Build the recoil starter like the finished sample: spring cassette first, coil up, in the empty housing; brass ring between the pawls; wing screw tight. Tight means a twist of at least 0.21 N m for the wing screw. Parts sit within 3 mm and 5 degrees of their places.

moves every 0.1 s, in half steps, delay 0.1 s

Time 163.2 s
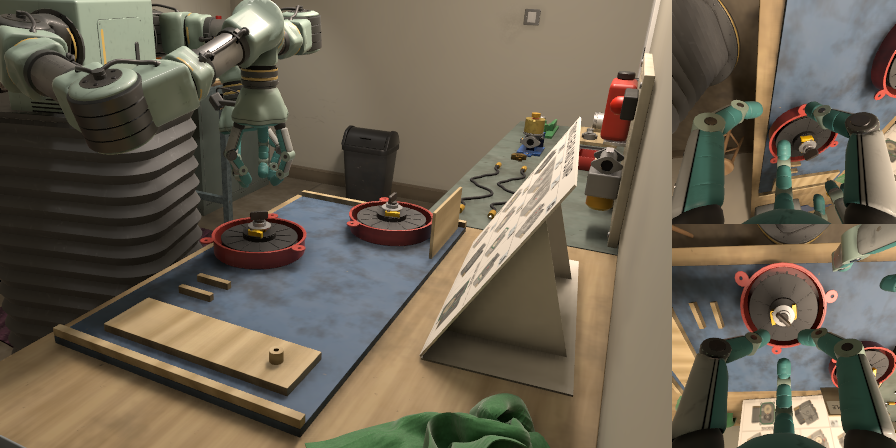C522 R471577487500600500584500554037t500473647i523513647m477513647e429541435 L462589522517597483596488525056t500536647i531482647m469482646e479525596

hold
hold
L497498503
hold
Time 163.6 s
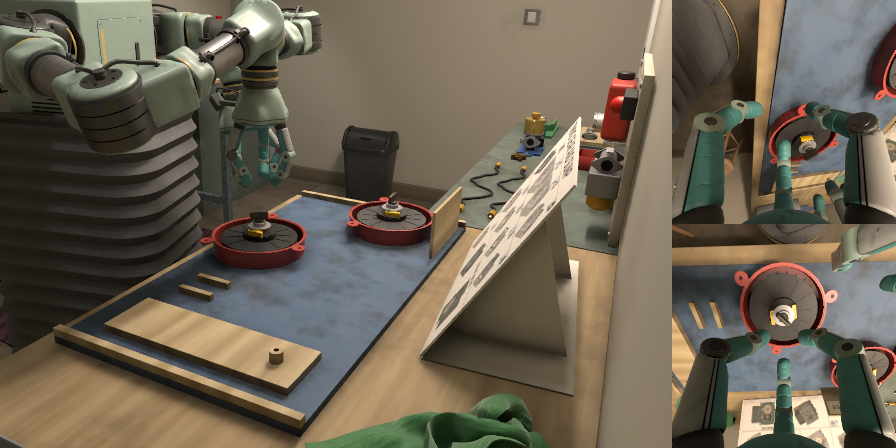C522 R471577487500600500584500554037t500473647i523513647m477513647e429541435 L462589521517597483596488525056t500536647i531482647m469482646e479525596

hold
hold
hold
hold
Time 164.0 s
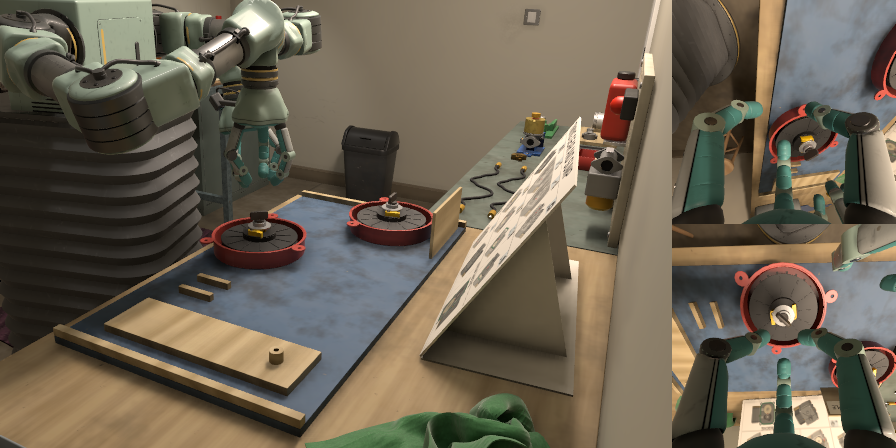C522 R471577487500600500584500554037t500473647i523513647m477513647e429541435 L462589522517597483596488525056t500536647i531482647m469482646e479525596

done
